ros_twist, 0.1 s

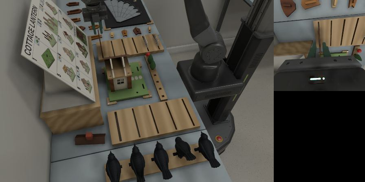R 592 -201 142, 0 0 -100, -100 -2 0, 20. Base. Camera 569 724 763, -11 -62 -77, -98 20 -2

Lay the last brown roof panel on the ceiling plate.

twist: {linear: {x: -0.001, y: -0.001, z: -0.029}, angular: {x: 0.00, y: 0.00, z: 0.00}}
gripper: {position: 0.020}
cmd_vel: {linear: {x: 0.000, y: 0.000}, angular: {z: 0.00}}
